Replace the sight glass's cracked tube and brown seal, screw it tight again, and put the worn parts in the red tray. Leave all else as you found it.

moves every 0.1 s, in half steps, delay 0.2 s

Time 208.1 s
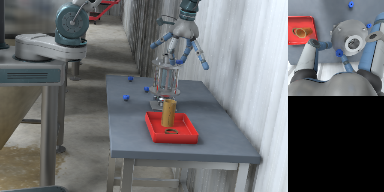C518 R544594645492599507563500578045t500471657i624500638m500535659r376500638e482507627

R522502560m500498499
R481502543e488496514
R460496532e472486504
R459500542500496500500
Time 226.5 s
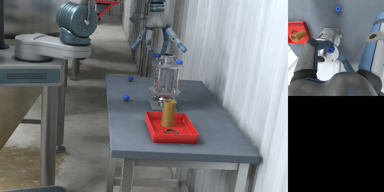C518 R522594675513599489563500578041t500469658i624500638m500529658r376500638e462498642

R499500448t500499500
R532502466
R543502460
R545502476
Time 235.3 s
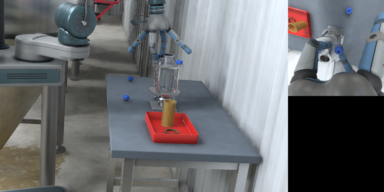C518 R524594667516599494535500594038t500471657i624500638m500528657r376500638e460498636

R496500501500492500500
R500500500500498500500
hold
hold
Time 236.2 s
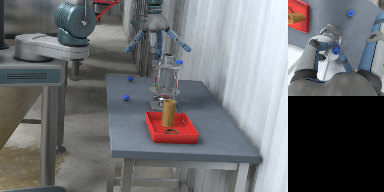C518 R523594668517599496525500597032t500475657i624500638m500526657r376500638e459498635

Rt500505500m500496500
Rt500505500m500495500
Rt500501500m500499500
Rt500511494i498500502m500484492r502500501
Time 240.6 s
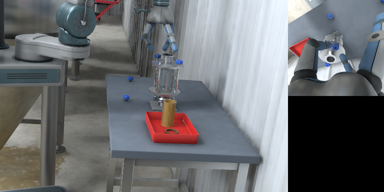C518 R523585669501600499589499546040t500471657i623500638m500529658r376500638e462498636

R473492582500512500500
R468506593500514500500
R465518599500514500500
R465528599500512500500
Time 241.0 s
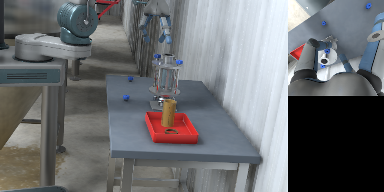C518 R517582685500600500592500539040t500471657i624500638m500529658r376500638e462498643

R466536597502512500500
R468542595502514500500
R468548591502514500500
R469554589500514500500
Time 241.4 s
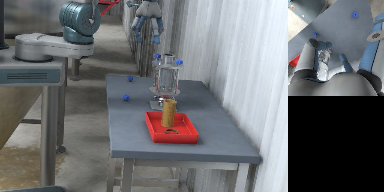C518 R510589705500600500596500530040t500471657i624500638m500529658r376500638e465500655

R471560585500514500500
R472568578502514500500
R473574574502512500500e517534564
R478580565502512500500e517538564
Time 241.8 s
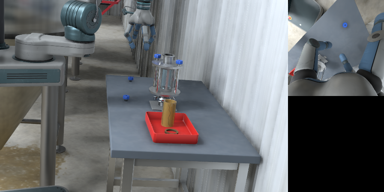C518 R504602723500600499598500519040t500471657i624500638m500529658r376500638e468504671

R481588555502514500500
R486588544502512500500
R490582530502510500500
R496568515502510500500
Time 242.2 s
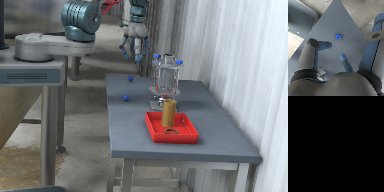C518 R500619736500600499599500510040t500471657i624500638m500529658r376500638e471512685

R499552506502508500500
R500532502
R502514500
hold
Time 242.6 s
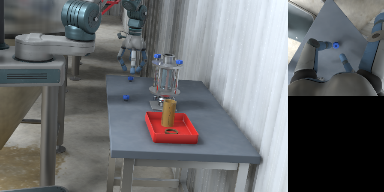C518 R499631738500600500600500505040t500471657i624500638m500529658r376500638e473517691

hold
R500500498
hold
hold
hold
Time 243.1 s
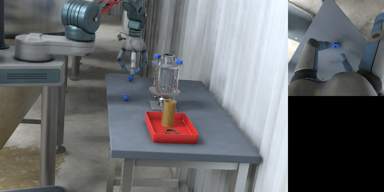C518 R499631738500600500600500505040t500471657i624500638m500529658r376500638e473518691

hold
R498518500
R498534500
R498540500
R500534500
R500520500
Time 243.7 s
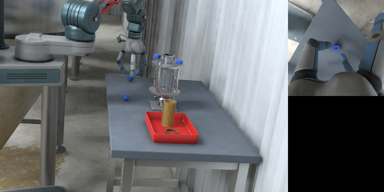C518 R499636738500600500600500505040t500471657i624500638m500529658r376500638e474520693

hold
hold
hold
Rt500504501m500494500
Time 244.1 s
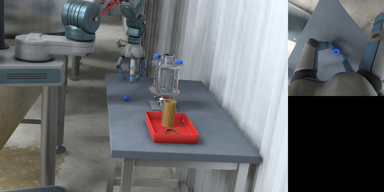C518 R499640738500600500600500505040t500471657i624500638m500529658r376500638e475522695

hold
Rt500505500m500494499
Rt500506500m500494500
Rt500506500m500495500
Rt500505500m500495500
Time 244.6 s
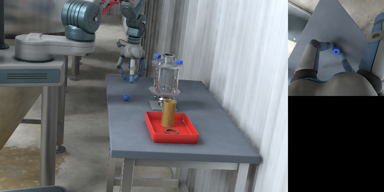C518 R499640738500600500600500505029t500475658i624500638m500523657r376500638e475522694

Rt500501499m500499499
Rt500504498i499500501m500493497r501500501
Rt500508496i495500504m500487494r504500504
Rt500510495i493500506m500484492r507500506
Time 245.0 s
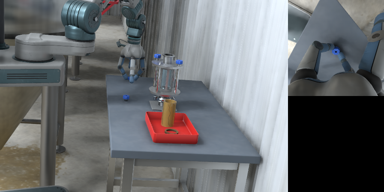C518 R499639738500600500600500505022t500479658i624500638m500521658r376500638e475522694

R500494500i493500505r507500506
R500484500i493500505r507500505
R501468496500504500500i493500505r507500505
R507452489500508500500i493500505r507500505
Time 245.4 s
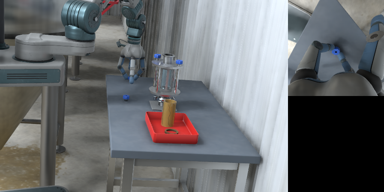C518 R499639738500600500600500505020t500481657i616500644m500519657r383500644e474521694

R515438476500512500500i493500505m500485492r507500505
R525426462500514500500i493500504r507500505
R532422449500516500500i493500504r506500504
R537422443498518500500i493500504r503500502
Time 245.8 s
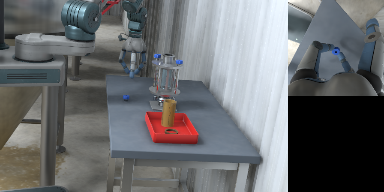C518 R501628735500600500600500499019t500480657i608500650m500519657r391500650e473514686

R540424438498520500500r500500499
R542428436498520500500i495500503r499500499
R543430432500520500500i496500502r501500500
R543432430500518500500r505500502
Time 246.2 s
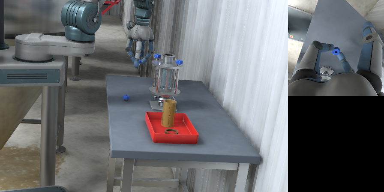C518 R509612722501600500599500485019t500480657i601500654m500519657r395500652e472506672

R545434428498518500500
R547438427498520500500r505500503e501490445
R549440427500520500500
R549442425500518502500
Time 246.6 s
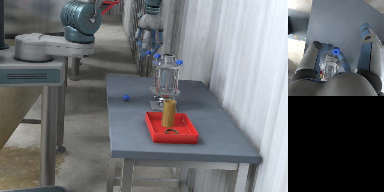C518 R518598708501600500596499472019t500480657i598500655m500519657r399500654e471502660

R548448423500514500500
R552456421498508500500
R554468416
R554484418
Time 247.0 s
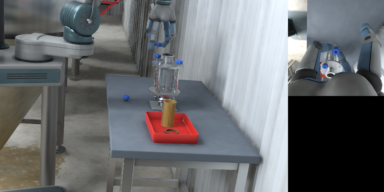C518 R528586692501600500592500461019t500480657i598500656m500519657r401500656e471501651

R547494427
R538500438
R528508454
R518520471
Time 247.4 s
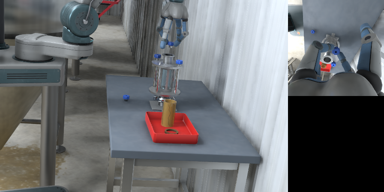C518 R538583676500600500592500461019t500480657i598500656m500519657r401500656e475502645

R510528487
R503530496
R502524498
hold
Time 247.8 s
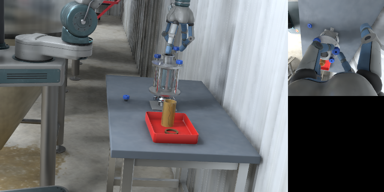C518 R542587670500600500592500461019t500480657i598500656m500519657r401500656e478503644

hold
R498500502
hold
hold
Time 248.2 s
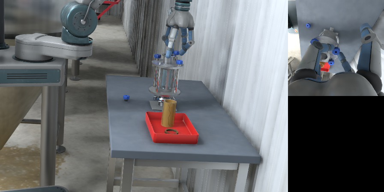C518 R542589670500600500592500461019t500480657i598500656m500519657r401500656e478504644

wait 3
R502500500
R502504498
R502506498
R500508500
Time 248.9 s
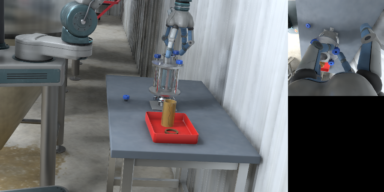C518 R542590670500600500592500461019t500480657i598500656m500519657r401500656e478504644

R500506500
R500506500
R500506500
R500508500
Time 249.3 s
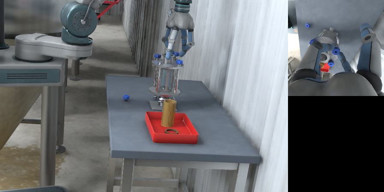C518 R542591670500600500592500461019t500480657i598500656m500519657r401500656e478504644

R500508500
R500508500
R500508500
R500504500
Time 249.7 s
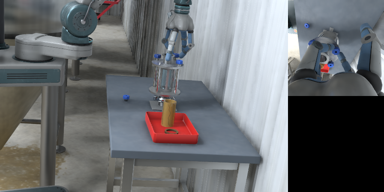C518 R542593670500600500592500461019t500480657i598500656m500519657r401500656e479504645

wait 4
Rt500505498m500492496
Rt500501500m500501500
Rt500498500m500502500
Rt500496500m500504500
Rt500491500i508500496m500508500r493500496
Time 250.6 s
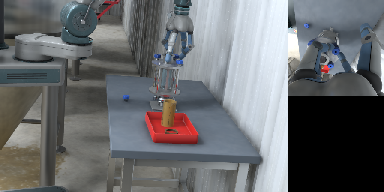C518 R542593670500600500592500461023t500479657i598500656m500521657r401500656e479504645

Rt500492500i515500492m500508500r486500492
Rt500496500i515500491r482500488
Rt500499500i514500490r484500488
R503500504498506500500i512500490r488500490
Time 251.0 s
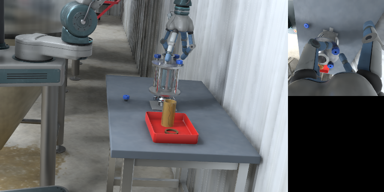C518 R542593670500600500592500461039t500471657i610500649m500529657r389500649e479504645

R505498509494516503500i510500492r492500494
R508496517493522505500
R507498523491526505500r498500498
R500500528491526505500i501500499
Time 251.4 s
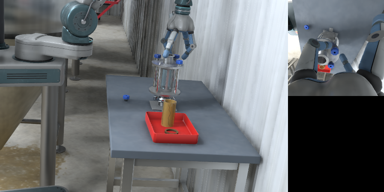C518 R543593672498600497588500452040t500471657i623500639m500529657r377500639e481506648

R488500532493526505500
R478500517495520505500
R476500485496510503500
R473500465
